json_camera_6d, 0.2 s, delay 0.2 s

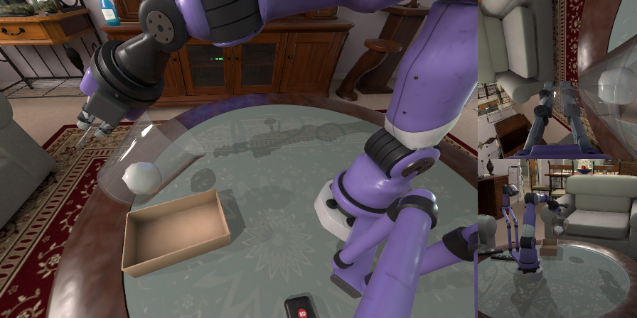R -216 -51 272, -76 33 56, 64 47 60, 9. Camera 409, 0 -71 -71
{"arm": {"position": [-0.216, -0.051, 0.272], "rotation": [0.066, -0.815, 0.575, 0.645, 0.475, 0.599], "gripper": 0.009}}

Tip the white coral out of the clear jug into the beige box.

{"arm": {"position": [-0.258, 0.018, 0.218], "rotation": [-0.074, -0.761, 0.644, 0.511, 0.526, 0.680], "gripper": 0.000}}
